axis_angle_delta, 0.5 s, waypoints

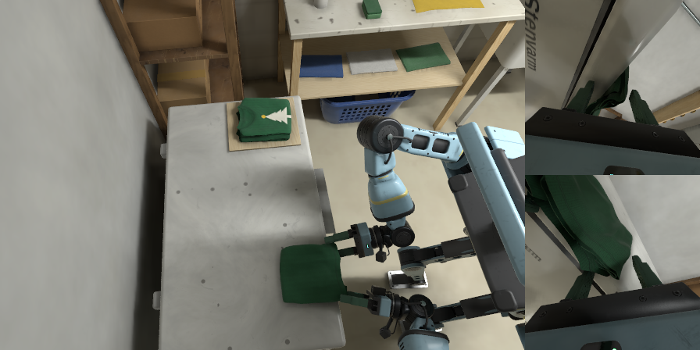R 531 -75 857, 96 5 -26, 27 -34 90, 68. L 522 71 853, 96 -28 -2, 12 34 93, 64. Base. Camera 744 237 1940, -2 -48 -88, -100 9 -3

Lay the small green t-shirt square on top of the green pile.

right position: -0.2 0.2 -0.2; gripper: 4.6
left position: -0.1 -0.1 0.2; gripper: 4.6
base: 0.0 0.0 0.0
